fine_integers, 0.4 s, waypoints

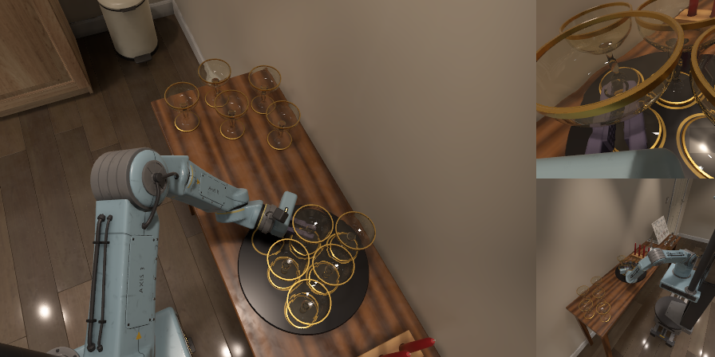R 527 231 91, 72 -68 -13, -68 -73 -1, 9. Camera 248 -12 980, 25 41 -88, 90 -43 6
52691,23051,9080,19069,-7598,16846,909

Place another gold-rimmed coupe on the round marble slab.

52692,23050,8480,19068,-7593,16860,34
